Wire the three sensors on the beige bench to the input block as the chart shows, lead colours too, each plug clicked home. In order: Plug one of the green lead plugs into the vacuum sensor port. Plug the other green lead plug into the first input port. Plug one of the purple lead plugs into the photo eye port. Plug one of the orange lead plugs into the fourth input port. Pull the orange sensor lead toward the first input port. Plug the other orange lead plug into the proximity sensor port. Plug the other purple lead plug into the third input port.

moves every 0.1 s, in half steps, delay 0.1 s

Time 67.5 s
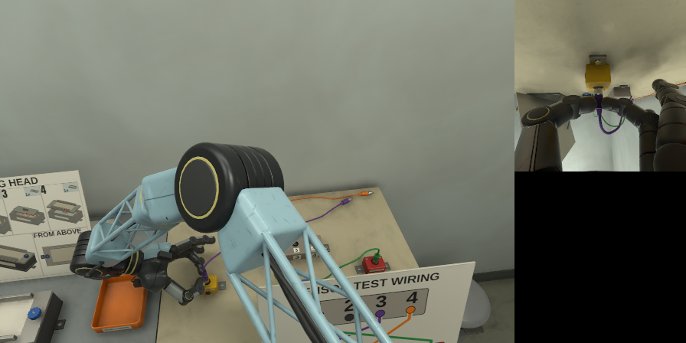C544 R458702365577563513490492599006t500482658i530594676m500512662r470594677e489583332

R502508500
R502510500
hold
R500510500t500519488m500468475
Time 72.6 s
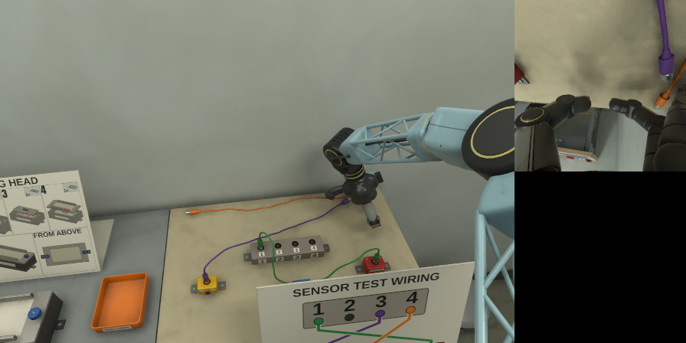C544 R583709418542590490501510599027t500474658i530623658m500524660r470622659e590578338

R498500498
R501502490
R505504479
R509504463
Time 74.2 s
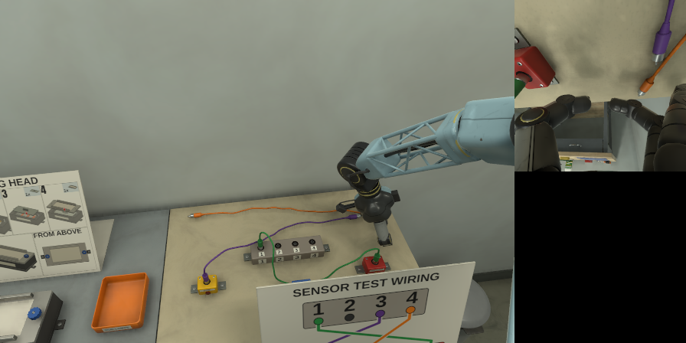C544 R588706402541591494518499598027t500474658i530622660m500524660r470622659e596564330

R501488533535548499500i500503497
R498490530536550499500
R500492526537550497500
R501496524537552497500i500503497
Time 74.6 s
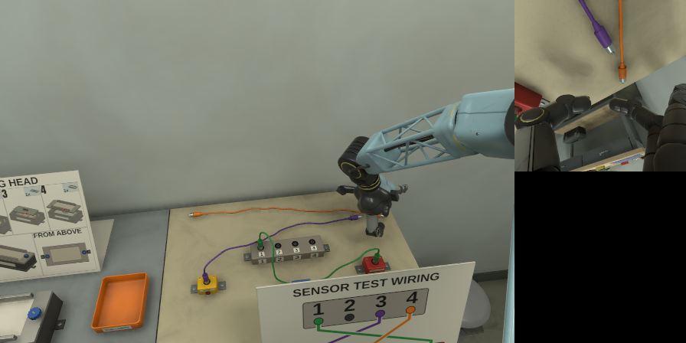C544 R588703409541591502550476583027t500474658i530621660m500524660r470622659e593561330

R499498524536550499500
R501496520536550499500
R501496518537550497500i500503497
R499498518537550497500
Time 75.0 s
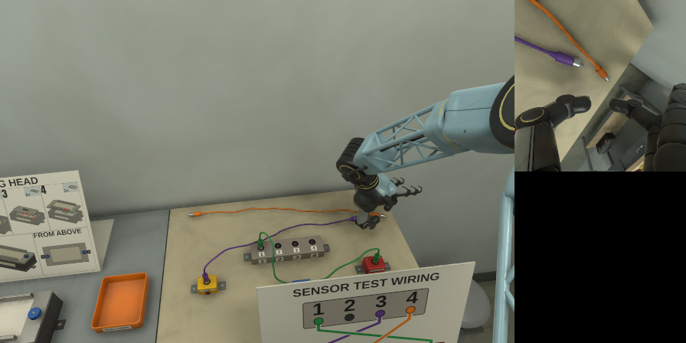C544 R588703414544589510576458550027t500474658i530620661m500524660r470622659e588558331

R499500518537552497500i500503497
R501500518537552497500i500503497
R500500516537550497500i500503497
R500502516537550497500i500507494
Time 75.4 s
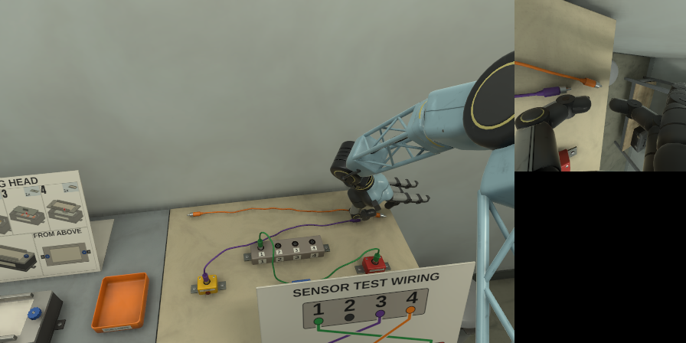C544 R588703418549585516586449506027t500474658i530618663m500524660r470622659e580558333

R500500516537552497500
R499502518535552497500i500507494
R499502518535550497500
R499502518535550495500
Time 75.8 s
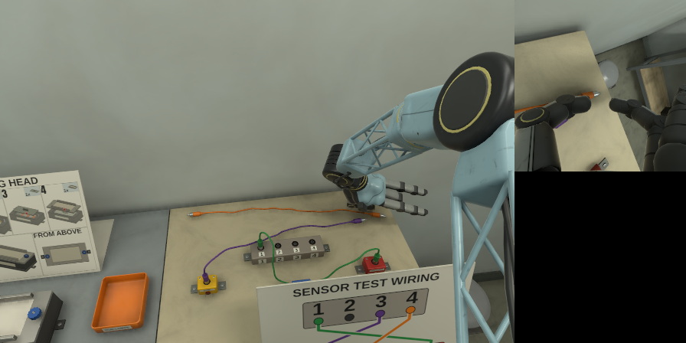C544 R588703421557581517579453461027t500474658i530624658m500524660r470622659e573559336

R501502518537552495500
R498504516537552497500
R500504514535550497500
R500504512533546497500
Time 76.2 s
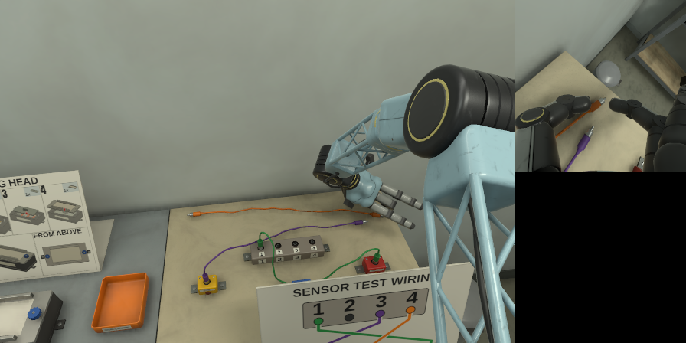C544 R589703425564575515556467424027t500474658i530625657m500524660r470622659e565564339

R499508508529540496500
R501506504525534496500
R500504502519526497500
hold
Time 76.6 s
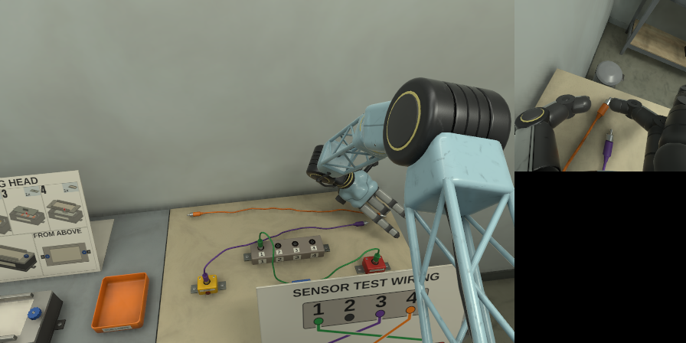C544 R589704426569572511532484406027t500474658i530625657m500524660r470622659e560569342

R500500500502504500500
hold
hold
hold
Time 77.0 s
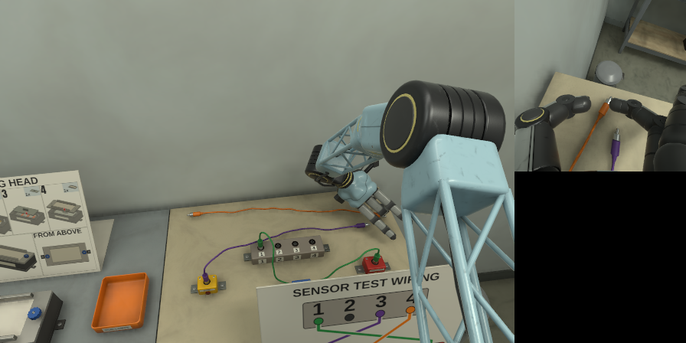C544 R589705426569571510528486405027t500474658i530625657m500524660r470622659e559570343

hold
hold
hold
hold
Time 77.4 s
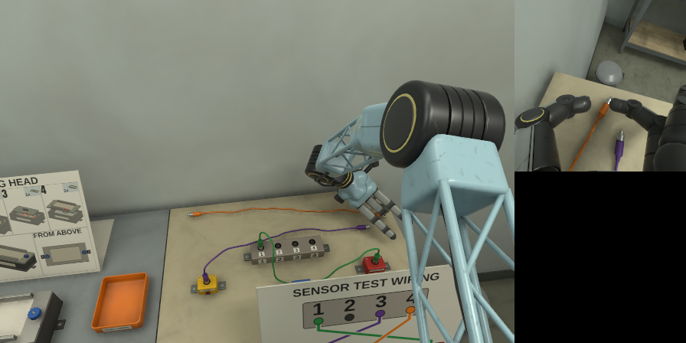C544 R589705426569571510528486405027t500474658i530625657m500524660r470622659e559570343

hold
hold
hold
hold
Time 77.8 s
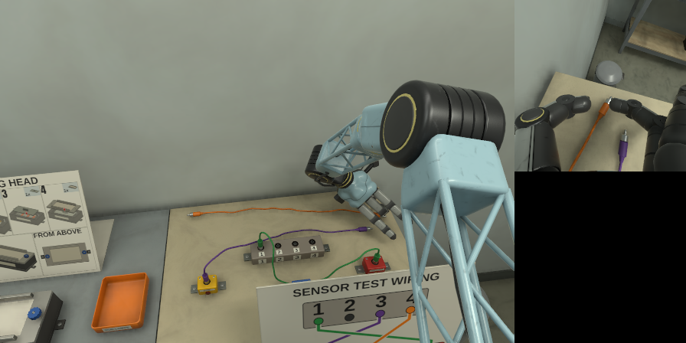C544 R589705426569571510528486405027t500474658i530625657m500524660r470622659e559570343

hold
hold
hold
hold
